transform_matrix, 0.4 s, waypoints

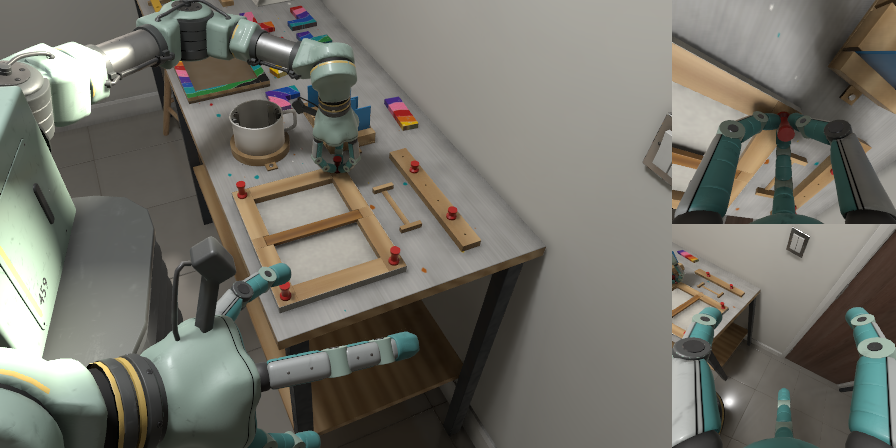R 406 -253 395, 79 39 -48, 36 -92 -16, 142, tips 0 -82 147, 71 41 147, -71 41 147. L 526 395 41, 6 8 -99, 24 97 9, 8, tips 0 14 146, 11 -6 145, -8 -5 145. Base. Camera 377 -488 790, 11 69 -72, 99 -16 1
right matrix: 0.502 0.356 0.788 0.406 0.042 -0.920 0.389 -0.253 0.864 -0.162 -0.477 0.395; gripper: 0.142; thumb: 0.000 -0.082 0.147; index: 0.071 0.041 0.147; middle: -0.071 0.041 0.147
left matrix: -0.969 0.241 0.063 0.526 0.245 0.966 0.079 0.395 -0.042 0.092 -0.995 0.041; gripper: 0.008; thumb: 0.000 0.014 0.146; index: 0.011 -0.006 0.145; middle: -0.008 -0.005 0.145
base: 0.000 0.000 0.000

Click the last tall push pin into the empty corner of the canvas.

right matrix: 0.501 0.356 0.789 0.405 0.042 -0.920 0.389 -0.253 0.864 -0.162 -0.477 0.396
left matrix: -0.968 0.241 0.065 0.526 0.246 0.966 0.079 0.394 -0.043 0.093 -0.995 0.044; gripper: 0.000; thumb: 0.000 0.002 0.140; index: -0.002 0.002 0.137; middle: 0.005 0.004 0.136
